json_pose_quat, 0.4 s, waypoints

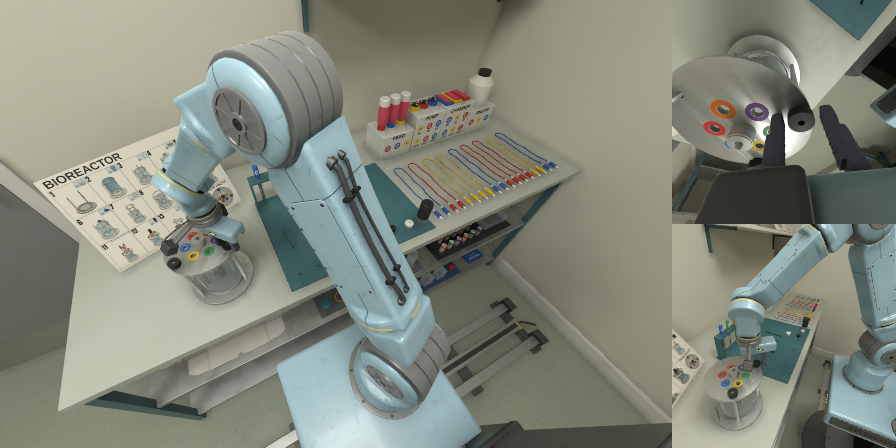R 461 234 191, 0 0 -100, -75 -66 0, 36. Base. Camera 8 150 710, 56 -28 -78, -45 -90 0
{"arm": {"position": [0.461, 0.234, 0.191], "rotation": [0.001, 0.912, -0.411, 0.003], "gripper": 0.036}, "base": [0.000, 0.000, 0.000]}

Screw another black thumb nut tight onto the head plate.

{"arm": {"position": [0.447, 0.239, 0.191], "rotation": [-0.001, 0.999, 0.038, 0.003]}}
